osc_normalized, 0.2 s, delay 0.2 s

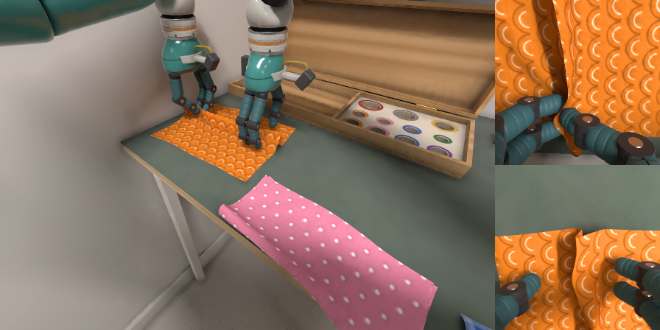R 559 48 25, 1 -1 -100, -92 40 -1, 63, tips 0 -41 145, 12 39 146, -12 39 146. L 602 210 31, 0 1 -100, -87 49 1, 0, tips 0 -7 142, 12 -19 145, -12 -18 145. Base. Head 10 42. Camera 190 15 263, 73 13 -67, 18 -98 0

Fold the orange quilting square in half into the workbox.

[-0.004, 0.003, -0.013, 0.000, 0.000, 0.000, 0.17, 0.000, 0.016, 0.000, 0.000, -0.017, 0.000, 0.000, -0.017, 0.000, 0.000, 0.000, 0.000, 0.000, 0.000, 0.000, 1.00, 0.000, 0.000, 0.000, 0.000, 0.000, 0.000, 0.000, 0.000, 0.000, 0.000, 0.000, 0.000, 0.000, 0.000]
